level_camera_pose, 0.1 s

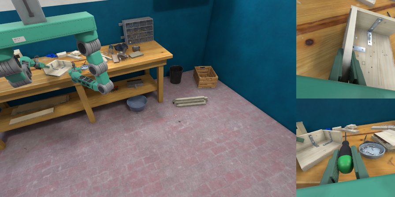R -800 725 1430, -44 5 90, 89 -10 44, 27. L -1111 743 1500, 24 64 73, 95 0 -32, 14. Base. Camera 1604, -3 64 77, 100 5 0
R300681607456505590589490544027 L222686625524564573595500468014 B500500500

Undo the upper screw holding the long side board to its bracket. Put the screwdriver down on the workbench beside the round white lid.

R300690609457506590590499543001 L223687624525565572595500467000
